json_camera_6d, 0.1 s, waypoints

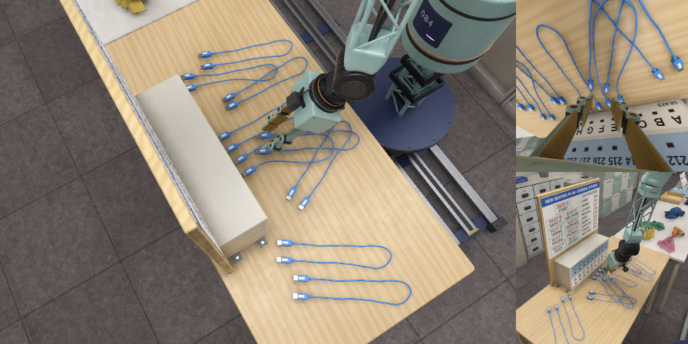R 37 -102 1093, -49 31 82, 4 94 -33, 47. Camera 1093, -2 -33 -94
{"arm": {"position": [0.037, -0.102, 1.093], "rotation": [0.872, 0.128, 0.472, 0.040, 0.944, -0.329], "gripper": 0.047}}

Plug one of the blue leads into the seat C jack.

{"arm": {"position": [0.031, -0.083, 1.122], "rotation": [0.875, 0.150, 0.461, 0.013, 0.943, -0.332], "gripper": 0.026}}
